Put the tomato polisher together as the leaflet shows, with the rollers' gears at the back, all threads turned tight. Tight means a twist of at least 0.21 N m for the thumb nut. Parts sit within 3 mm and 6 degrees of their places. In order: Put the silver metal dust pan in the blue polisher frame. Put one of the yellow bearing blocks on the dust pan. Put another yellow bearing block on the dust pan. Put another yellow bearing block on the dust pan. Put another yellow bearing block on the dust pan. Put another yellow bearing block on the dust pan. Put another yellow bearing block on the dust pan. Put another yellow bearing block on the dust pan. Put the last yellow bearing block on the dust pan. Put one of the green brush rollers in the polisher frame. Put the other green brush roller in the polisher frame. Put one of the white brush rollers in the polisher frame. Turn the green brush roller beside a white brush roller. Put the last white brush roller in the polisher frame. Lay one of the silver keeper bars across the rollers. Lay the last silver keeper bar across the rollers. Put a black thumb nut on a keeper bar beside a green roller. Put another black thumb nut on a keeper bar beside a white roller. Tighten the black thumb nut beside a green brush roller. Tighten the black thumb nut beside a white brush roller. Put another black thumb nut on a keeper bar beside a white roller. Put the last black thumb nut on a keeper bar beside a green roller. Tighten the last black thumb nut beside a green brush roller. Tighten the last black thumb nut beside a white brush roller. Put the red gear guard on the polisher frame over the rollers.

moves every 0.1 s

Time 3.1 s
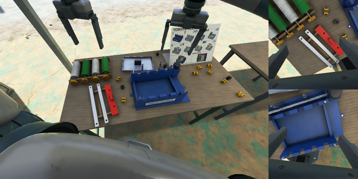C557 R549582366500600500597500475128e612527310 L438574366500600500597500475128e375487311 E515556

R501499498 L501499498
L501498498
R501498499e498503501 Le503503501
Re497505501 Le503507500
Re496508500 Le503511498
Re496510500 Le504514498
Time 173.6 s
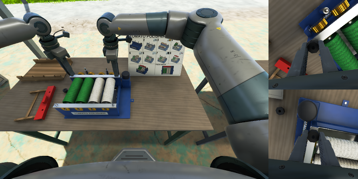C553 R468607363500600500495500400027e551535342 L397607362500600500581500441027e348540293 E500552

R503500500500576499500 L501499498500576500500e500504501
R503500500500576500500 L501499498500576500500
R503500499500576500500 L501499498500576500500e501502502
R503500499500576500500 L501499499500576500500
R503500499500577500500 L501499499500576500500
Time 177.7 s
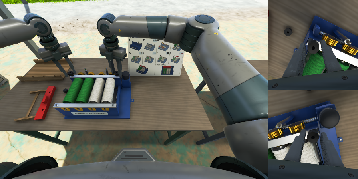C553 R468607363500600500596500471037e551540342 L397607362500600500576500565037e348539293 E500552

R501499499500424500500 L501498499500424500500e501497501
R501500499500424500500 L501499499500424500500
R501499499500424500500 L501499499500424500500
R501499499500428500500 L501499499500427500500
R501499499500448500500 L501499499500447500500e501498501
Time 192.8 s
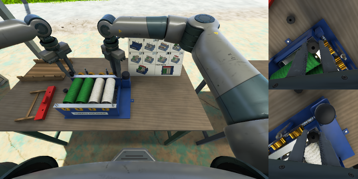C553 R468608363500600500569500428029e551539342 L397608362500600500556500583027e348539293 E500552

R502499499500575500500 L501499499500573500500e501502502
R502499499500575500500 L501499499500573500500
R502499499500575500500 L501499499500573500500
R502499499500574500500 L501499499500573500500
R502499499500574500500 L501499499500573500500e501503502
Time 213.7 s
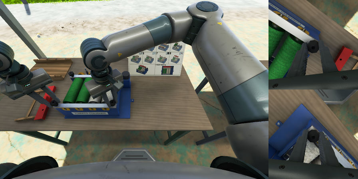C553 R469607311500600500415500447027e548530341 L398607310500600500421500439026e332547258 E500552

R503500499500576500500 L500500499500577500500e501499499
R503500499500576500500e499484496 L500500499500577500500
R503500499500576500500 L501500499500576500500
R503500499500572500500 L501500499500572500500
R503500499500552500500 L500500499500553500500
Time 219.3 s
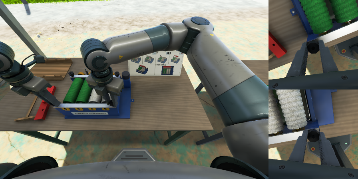C553 R469607311500600500591500457027e548540343 L398608310500600500593500464027e332547257 E500552

R503500501500576499500 L500499498500576501500
R504500501500576499500 L500499498500576501500
R504500500500576499500e501489499 L500499498500576501500
R504500500500576499500e502487499 L500499498500577501500
R504500500500576499500 L500499498500577501500
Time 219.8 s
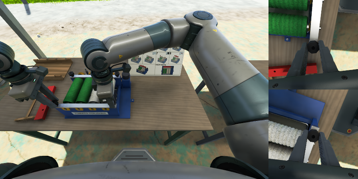C553 R469608311499600500507500400027e548536342 L398608310501600500514500401027e332547257 E500552

R504500499500577499500 L500499498500577501500
R504500499500577499500 L500499498500576501500e500498499
R504500499499576499500 L500499498500576501500
R504500498499576500500 L500499498500576500500
R504500498499576500500 L500499499500577500500
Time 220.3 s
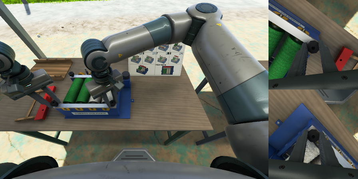C553 R469608311500600500416500446027e548531341 L398608310500600500421500439027e332547257 E500552

R504500498500576500500 L500499499501577500500
R503500498500576500500e500486497 L500499499501577500500
R503500498500576500500 L500499499501576500500
R503500498500572500500 L500499499500572500500e500499499
R502500498500553500500 L500499499500552500500
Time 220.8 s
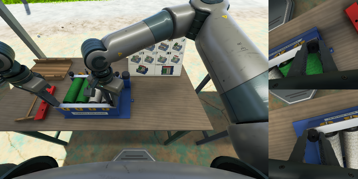C553 R469608311500600500411500546027e548525340 L398608310500600500408500540027e332547258 E500552

L501499499500530500500
hold
R502500498500504500500
hold
hold
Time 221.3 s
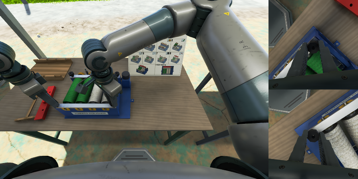C553 R469608311500600500427500568027e548524340 L398608310500600500422500562027e332547258 E500552

hold
R502500498500476500510 L500499498500476500510
R502500498500452500500 L500499498501453500500
R501499499500434500500 L501499499501435500500
R501499500500427500500 L501499499500428500500
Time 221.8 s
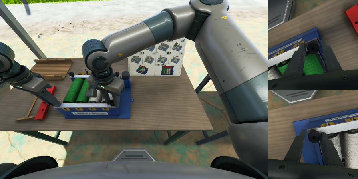C553 R469608311500600500403500524037e548527340 L398608310500600500402500517037e332547257 E500552

R500499500500425500500 L501499500500426500500
R501499499500424500500 L501499499500425500500e501498500
R501499499500424500500 L501499499500425500500
R501499499500423500500e500511502 L501499499500424500500
R501499499500423500500 L501499499500424500500
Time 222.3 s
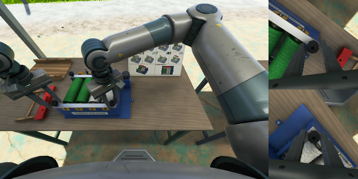C553 R469608311500600500432500427037e548532342 L398608310500600500436500423037e332546257 E500552

R501499499500423500500 L501499499500424500500
R501499499500424500500 L501499499500425500500
R501500499500424500500 L501499499500425500500
R501500499500424500500 L501499499500425501500
R501499498500423500500 L501499499500424501500e501497502
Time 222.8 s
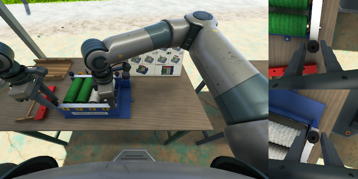C553 R469608311500600500531500405037e548537342 L398608310500600500535500406037e332547257 E500552

R501499498500423500500 L501499499500424500500
R501499499500423500500 L501499499500424500500
R501499499500424500500 L501499498500425500500
R501499499500424500500 L501499499500425500500
R501499499500424500500e501507501 L502499499500425500500
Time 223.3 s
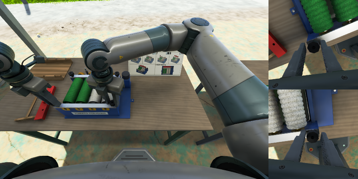C553 R469608311500600500598500482037e548541343 L398608310500600500599500485037e332546257 E500552

R501500499500424500500 L502499499500424500500
R501500499500423500500 L501498499500424500500
R501500499500423500500 L501498499500424500500e501497500
R501499499500423500500 L501499499500425500500
R501499499500424500500 L501499499500425500500
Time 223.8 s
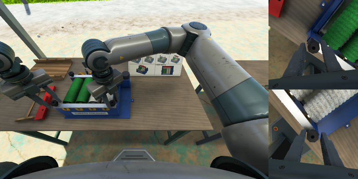C553 R469608311500600500563500578037e548544343 L398608310500600500562500579037e332546257 E500552

R501499499500424500500 L501499499500425500500
R501499499500428500500 L501499499500428500500
R501499499500447500500 L501499499500448500500
L501499499500470500500
hold
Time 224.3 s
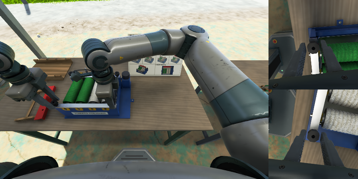C553 R469608311500600499491501600037e548547343 L398608310500600499490501600037e332546257 E500552

R501499499501496500500
hold
hold
hold
R501499499500524500463 L501499499501524500463
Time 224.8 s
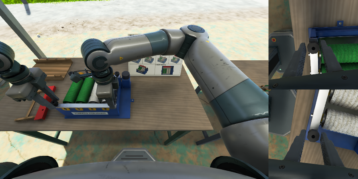C553 R469608311500600500490500600037e548547343 L398608310500600499489501599036e332546257 E500552

R501499499500548500500 L501499499501547500500
R501500499500566500500e501494500 L501499498500565500500
R501500500500573501500 L501499498500572500500
R501500500500576500500 L501499498500575500500e500497499
R501500500500577500500 L501499498500576500500
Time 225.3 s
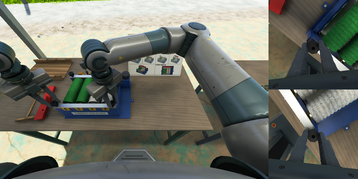C553 R469608311500600500572500569027e548545343 L398608310500600500571500570026e332547257 E500552

R501500501500578500500 L501499498500576500500
R502500501501578500500 L501499498500576500500
R502500501501577500500e501489499 L501499497500576500500
R502500501501577500500 L501499497500576500500
R503500501501577500500 L500499497500576500500
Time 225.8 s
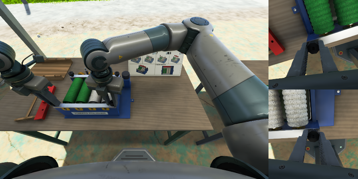C553 R469607311500600500595500470027e548541343 L398608311500600500596500473026e332546258 E500552

R503500501501578500500 L500499497500576500500e500500498
R503500501501578500500 L500499497500576500500
R504500501500577500500 L500499497500576500500
R504500501500577499500 L499499498500576500500
R504500500500577499500 L499499498500576500500
